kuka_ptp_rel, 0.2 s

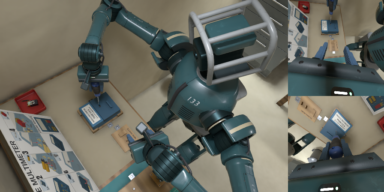R joints 115 47 -95 108 -69 97 -7, 410 -187 214, 0 2 -100, 94 -35 -1, 33. L joints 117 61 -88 121 -45 64 -28, 347 92 296, 1 -71 -71, -100 -1 0, 52. Torso joints 357. Base. Camera 496 311 970, -29 -44 -85, -91 41 10

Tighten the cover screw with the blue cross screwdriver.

R: PTP_REL {A1 -1.49, A2 0.01, A3 2.03, A4 0.36, A5 -0.76, A6 1.26, A7 -23.86}
R: GRIP(0.0)
